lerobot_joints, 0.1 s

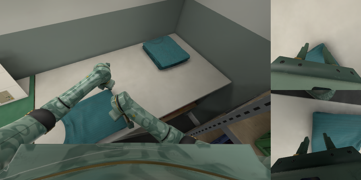R joints 17 -5 -56 96 148 117 154, 313 83 872, 14 16 -98, -70 72 2, 48. L joints 35 22 -48 88 54 -110 55, 494 192 872, 27 18 -95, -34 -90 -27, 48. Torso joints 432. Base. Head 0 58. Camera 106 0 1454, 53 0 -85, 0 -100 0
{"right_j1.pos": 17.1, "right_j2.pos": -5.3, "right_j3.pos": -55.8, "right_j4.pos": 95.6, "right_j5.pos": 147.5, "right_j6.pos": 117.0, "right_j7.pos": 154.5, "right_grip.pos": 44, "left_j1.pos": 34.9, "left_j2.pos": 21.7, "left_j3.pos": -48.0, "left_j4.pos": 87.7, "left_j5.pos": 53.9, "left_j6.pos": -109.7, "left_j7.pos": 55.3, "left_grip.pos": 44, "t1.pos": 431.7, "forward.pos": 0.0, "left.pos": 0.0, "turn_left.pos": 0.0, "pan.pos": 0.1, "tilt.pos": 58.1}

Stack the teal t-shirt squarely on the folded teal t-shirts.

{"right_j1.pos": 16.6, "right_j2.pos": -5.5, "right_j3.pos": -55.3, "right_j4.pos": 95.5, "right_j5.pos": 148.4, "right_j6.pos": 117.7, "right_j7.pos": 154.8, "right_grip.pos": 44, "left_j1.pos": 38.2, "left_j2.pos": 22.2, "left_j3.pos": -51.5, "left_j4.pos": 85.4, "left_j5.pos": 59.7, "left_j6.pos": -111.3, "left_j7.pos": 39.1, "left_grip.pos": 44, "t1.pos": 431.7, "forward.pos": 0.1, "left.pos": -0.1, "turn_left.pos": 0.0, "pan.pos": 0.0, "tilt.pos": 58.1}
